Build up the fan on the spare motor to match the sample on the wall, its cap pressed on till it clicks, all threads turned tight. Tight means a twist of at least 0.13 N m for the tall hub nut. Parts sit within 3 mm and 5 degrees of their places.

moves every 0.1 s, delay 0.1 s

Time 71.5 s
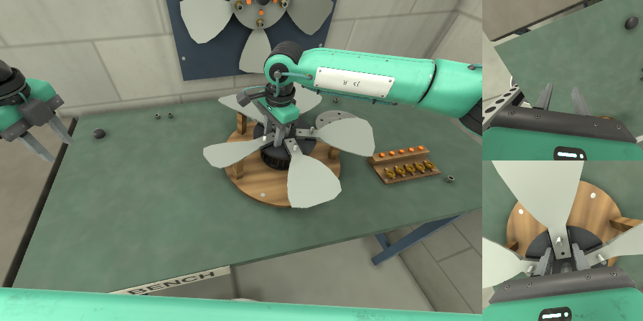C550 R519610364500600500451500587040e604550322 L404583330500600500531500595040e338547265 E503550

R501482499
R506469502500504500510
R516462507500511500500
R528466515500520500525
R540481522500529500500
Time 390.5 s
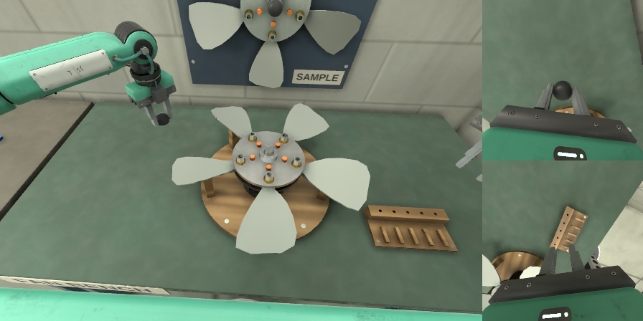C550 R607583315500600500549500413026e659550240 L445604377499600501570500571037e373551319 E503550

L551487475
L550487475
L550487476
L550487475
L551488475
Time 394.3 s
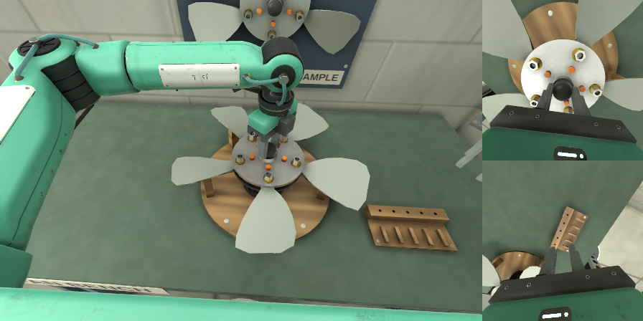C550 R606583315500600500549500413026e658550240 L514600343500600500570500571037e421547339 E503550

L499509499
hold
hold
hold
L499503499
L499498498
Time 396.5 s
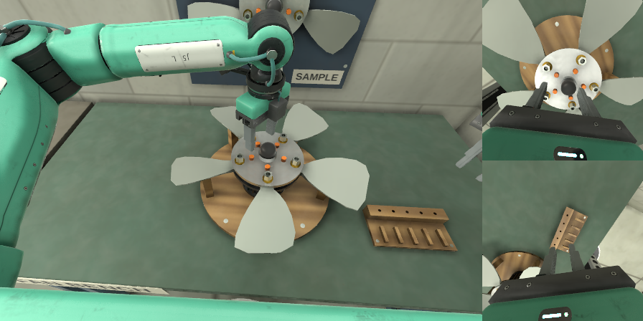C550 R606583315500600500549500413026e658550240 L503589342500600500570500571062e407541335 E503550

L446486493e451495482
L447486492500500500506e453495479
L446486492e453498476
L446486493500500501506e454500474
L445485494e456499471
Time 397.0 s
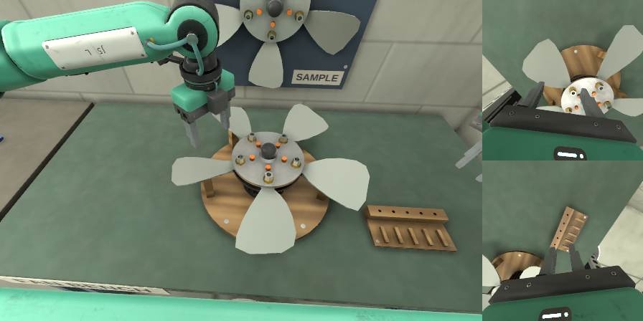C550 R606584315500600500549500413026e658550240 L476582339501600500570499571080e381540323 E503550

L450487493e460500471
L468492495
L487496497
hold
L501500500
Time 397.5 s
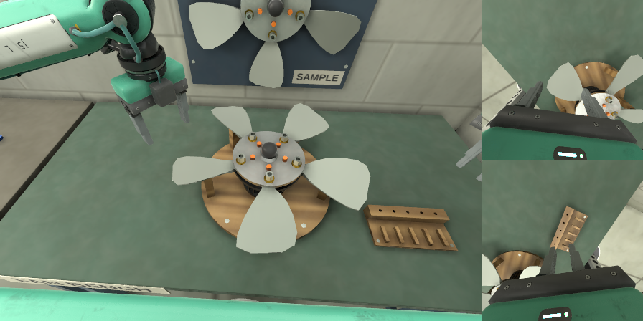C550 R607583315500600500549500413026e659550240 L459577338500600500570500571080e371540315 E503550

hold
hold
hold
hold
hold
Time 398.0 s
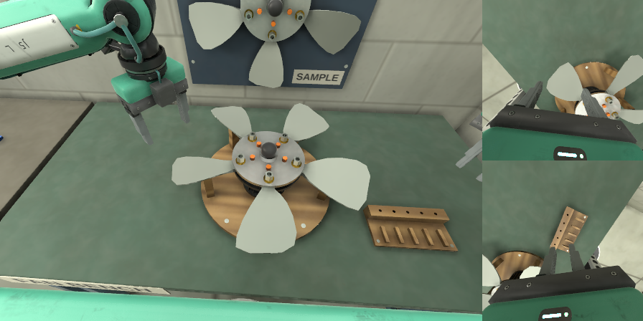C550 R607583315500600500549500413026e659550240 L460577338500600500570500571080e371540315 E503550

hold
hold
hold
hold
hold
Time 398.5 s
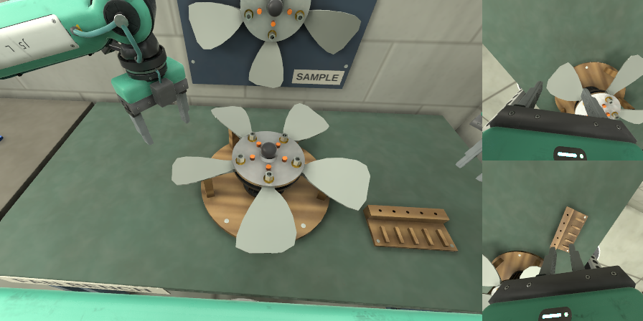C550 R607583315500600500549500413026e659550240 L460577338500600500570500571080e371540315 E503550

done
